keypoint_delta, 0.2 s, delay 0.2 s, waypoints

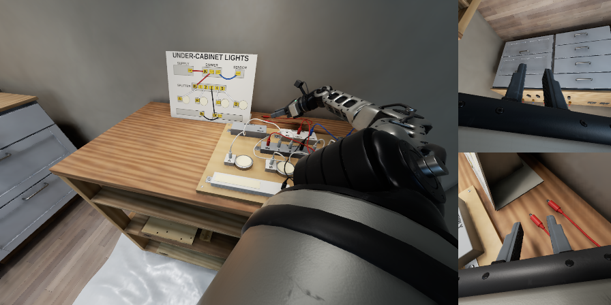R 223 340 671, -65 58 50, 61 0 79, 37. L -633 143 -98, -43 82 39, -68 0 -73, 26. Base. Head -52 41. Camera 400, 0 66 75, 100 0 0

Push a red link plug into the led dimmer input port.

R502515501502502498502502498 L500501500500500499500499500
